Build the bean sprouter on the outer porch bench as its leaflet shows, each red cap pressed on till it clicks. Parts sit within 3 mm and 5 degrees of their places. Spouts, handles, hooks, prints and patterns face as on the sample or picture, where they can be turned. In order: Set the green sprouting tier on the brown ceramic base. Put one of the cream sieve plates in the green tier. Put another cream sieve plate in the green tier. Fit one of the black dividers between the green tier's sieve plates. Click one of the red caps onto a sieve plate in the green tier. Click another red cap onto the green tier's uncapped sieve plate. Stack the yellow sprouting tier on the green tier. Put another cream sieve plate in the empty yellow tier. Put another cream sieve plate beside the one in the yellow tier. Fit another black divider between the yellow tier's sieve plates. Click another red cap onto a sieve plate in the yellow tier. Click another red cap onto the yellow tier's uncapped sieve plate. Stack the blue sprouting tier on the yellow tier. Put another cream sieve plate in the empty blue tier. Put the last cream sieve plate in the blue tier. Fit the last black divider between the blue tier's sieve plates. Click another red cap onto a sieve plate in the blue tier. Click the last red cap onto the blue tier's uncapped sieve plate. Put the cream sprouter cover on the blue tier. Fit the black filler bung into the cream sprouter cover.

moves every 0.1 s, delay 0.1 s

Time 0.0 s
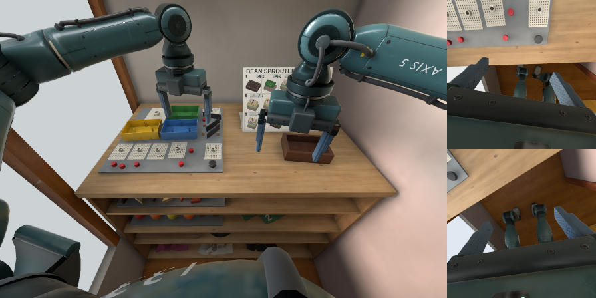C542 R535565319500600501596500473110e598524281 L474566355501600500597499474110e411522315

hold
R499502499500499498500
R498506497500498496500
R496511493500495493500
R495516491500493489500e486495507
R496518489500492486500e482487507
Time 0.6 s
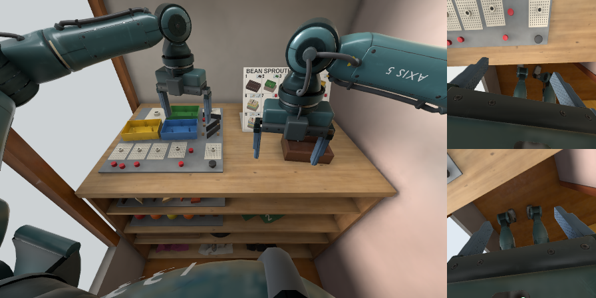C542 R534569317508600501597492478110e596524282 L474566354501600500597499474110e411522315

R498517489500492485500e482482505
R500516489500491485500e481481504
R502516490501491485500e480486505
R504514491501491486500e481488504
R506513491501491486500e480487503
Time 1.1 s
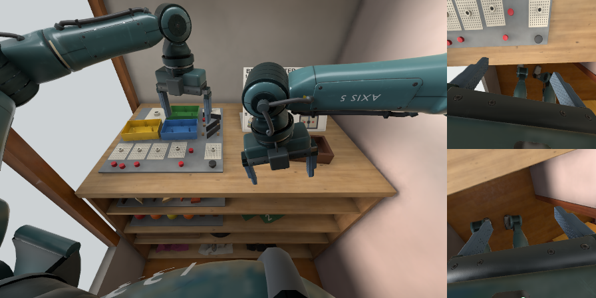C542 R534578311536593505593465493110e585516285 L474566354501600500597499474110e411522315

R509511492501491485500e481487502
R511509493501491485500e482487501
R513507494501491485500e480486500
R515505494500491485500e481487499
R517504495500492485500e483489499
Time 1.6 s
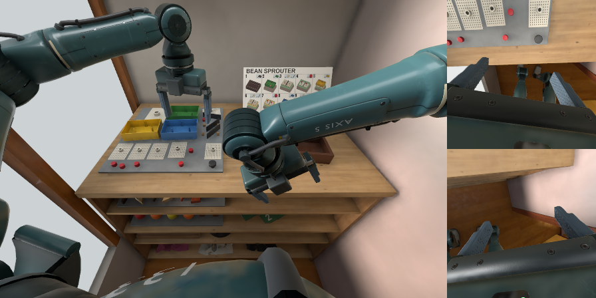C542 R539583308559580514580440507110e575509286 L474566354501600500597499474110e411522315

R520502496500492485500e483486497
R524500496499493485500e485486496
R527499496498494484500
R532499496496495484500
R536500495494496484500
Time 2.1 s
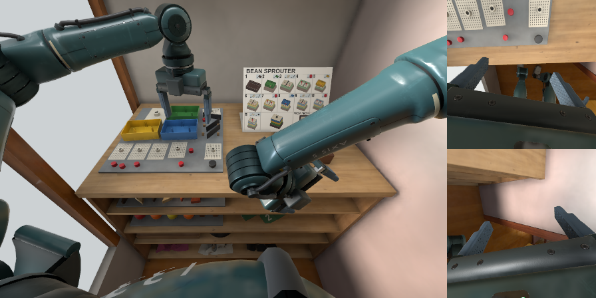C542 R552584305577560522557420519110e567503285 L474566355501600500597499474110e411522315

R537505491493498485500
R534513487492500485500
R522522486494499486500
R505531486497496488500
R495530488499495491500
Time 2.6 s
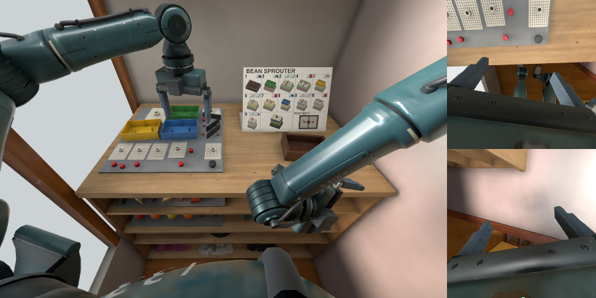C542 R568591299590539519533411531110e566508288 L474566354501600500597499474110e411522315

R492521492500495494500
R493512495501497497500
hold
hold
hold
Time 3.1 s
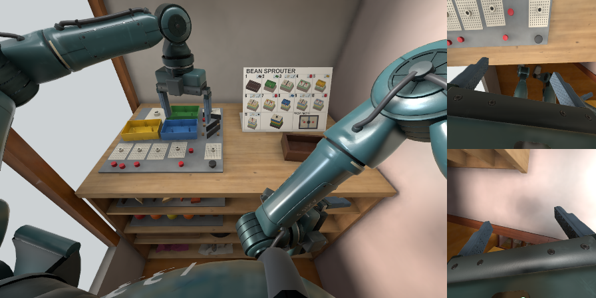C542 R565599296592532524523408532110e556520293 L474566355501600500597499474110e411522315

B502499495
B509495483
B517489467
B524484452
B530481440
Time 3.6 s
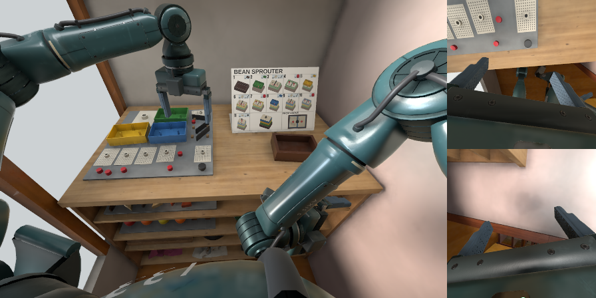C542 R566599296592532524524408532110e554520293 L474566355501600500597499474110e408522312

B533479434
B534478432
B532478435
B528481442
B523485453
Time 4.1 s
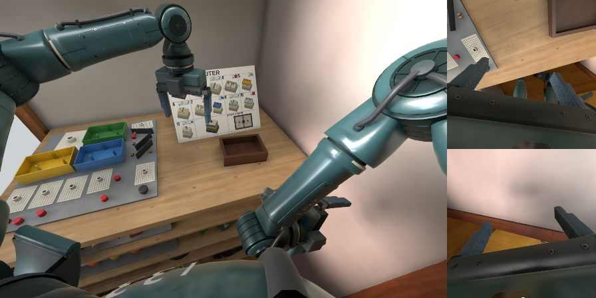C542 R565599296592532524524408532110e553520292 L474567354501600500597499474110e407522312

B516490467
B508495484
hold
hold
hold
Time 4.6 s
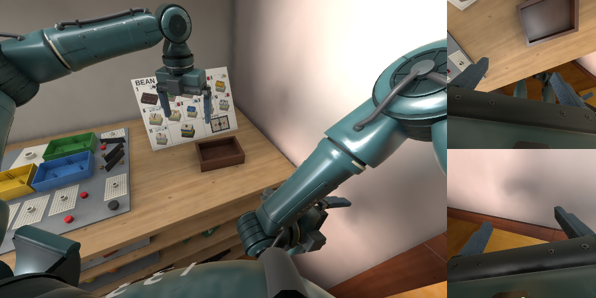C542 R565599296592532524524408532110e556520293 L474566355501600500597499474110e411522315

hold
hold
hold
L494502501500500497491
L486505503499501494500
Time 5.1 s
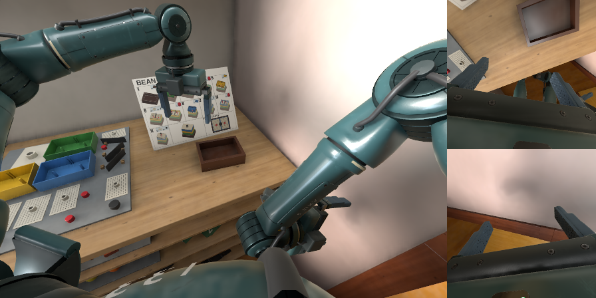C542 R565599296592532524524408532110e556520293 L474567355501600500596499474110e411522315

L473509506500501492500
L463512508503500490500
L456514510506499490500
L453514512507499493500
L452514513508498495500
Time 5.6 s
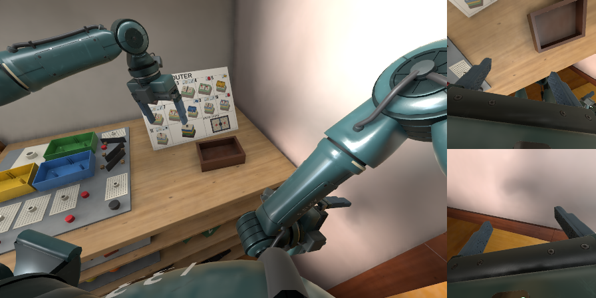C542 R566599296592532524524408532110e556520293 L456572359517598506595485473101e395529306

L452515512510496497500
L451516512510495499500e475506469
L451515512509495501500e480505473
L450514512509494502500
L449515511509492502500
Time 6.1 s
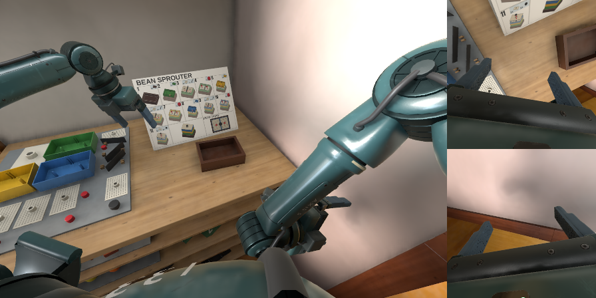C542 R565599296592532524524408532110e556520293 L429580365519595524597487478101e381535290

L449514511508492503500
L449514511507491504500
L450514511506491504500
L450514511506490504500
L450515511505489503500
